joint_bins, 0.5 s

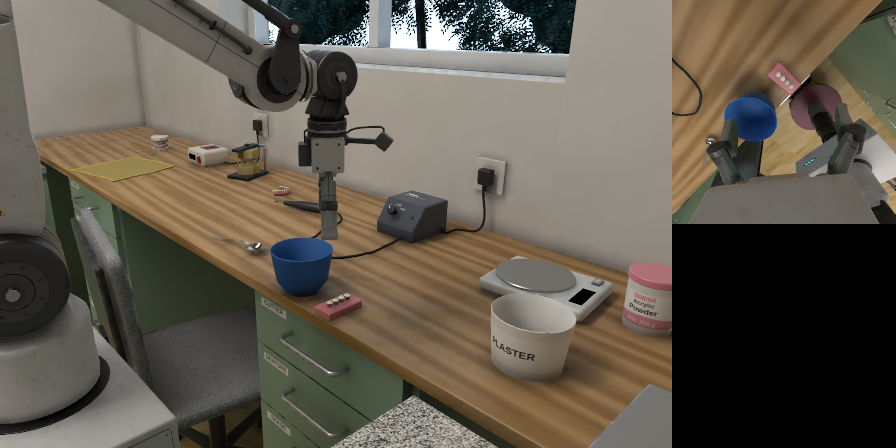R joints 12 2 122 0 90 26, 490 -96 164, 0 0 -100, -62 -79 0, 126. Torso joints 287. Base. Camera -86 -771 485, 62 71 -34, 75 -66 0

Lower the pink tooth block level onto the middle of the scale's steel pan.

131 149 156 128 128 198 255 128 128 128 128
